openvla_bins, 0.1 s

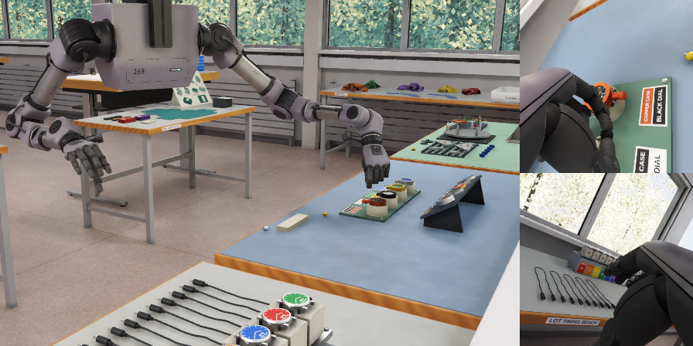R -395 16 1452, 45 86 -22, 33 -39 -86, 96, tips 15 -12 123, 26 105 124, 5 106 125, -16 106 122, -40 102 103. L 349 47 1849, -1 97 25, -8 -25 97, 2, tips 15 -33 108, 22 -56 110, 5 -45 66, -12 -42 58, -28 -39 53. Base. Camera 563, 1 -97 -24

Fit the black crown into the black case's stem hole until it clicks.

128 128 128 128 128 128 255 128 128 128 128 128 128 128 128 128 128 128 128 128 128 128 140 128 128 128 142 131 0 128 128 128 128 128 128 128 128 128 128 128 128 128 128 128 128 128 128
